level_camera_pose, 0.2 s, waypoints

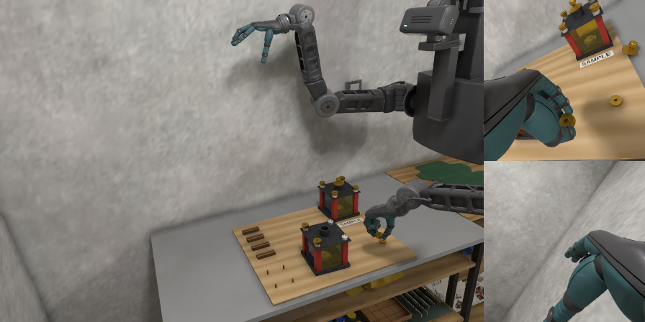R 15 121 1233, -58 81 -13, -78 -59 -19, 96, tips 15 -12 123, 21 106 124, 4 106 125, -13 107 122. L 387 717 951, 0 100 -1, 63 -1 -77, 17, tips 15 -30 124, 24 -62 125, 6 -61 125, -10 -42 56. Base. Camera 830, -4 39 92, 99 10 0
R504530558442581487422441481096t500500500i500500500m500500500r500500500 L597679488500600499563499423017t500500500i500500500m500500500r500500500 B500500500

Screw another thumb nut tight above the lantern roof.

L592676487500600499575499434002t501484495i498508497m500508497r500500501
